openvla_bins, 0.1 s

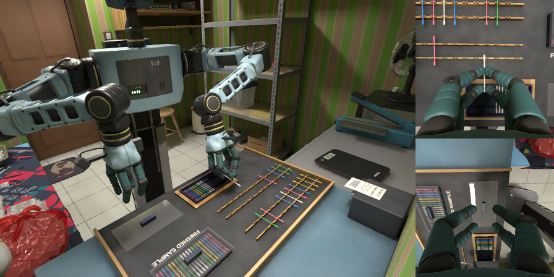R -191 126 564, 4 90 43, -68 -29 67, 26, tips 19 -21 131, 19 21 131, -19 21 131, -19 -21 131. L 63 109 722, 29 95 15, -73 32 -61, 0, tips 19 6 130, 19 -7 131, -19 -9 131, -19 8 131. Base. Camera 492, -4 -90 -43

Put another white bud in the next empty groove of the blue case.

128 128 128 128 128 128 60 128 128 128 128 128 128 128 128 128 128 128 128 116 128 136 130 127 130 0 128 128 128 128 128 128 128 128 128 128 128 128 128 128 128
